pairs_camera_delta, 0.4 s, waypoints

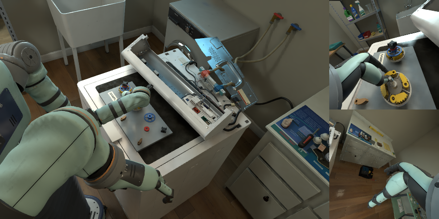R -46 151 440, -11 62 77, 99 14 3, 81, tips 13 -10 103, 18 89 104, 3 90 105. L -170 -47 1193, 7 31 95, 90 38 -19, 2, tips 12 -28 104, 13 -47 105, 5 -38 53. Base. Camera 969, 11 -62 -77

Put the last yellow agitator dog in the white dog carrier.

R: position x=+0 y=+0 z=+0 | L: position x=+0 y=+2 z=+3 rotation rx=+0.0 ry=+0.0 rz=+0.0 grip=-2 thumb thumb_x=+2 thumb_y=-13 thumb_z=-4 index index_x=+2 index_y=+13 index_z=-5 middle middle_x=+0 middle_y=+0 middle_z=+0 | base forward=+0 left=+0 turn_left=+0.0
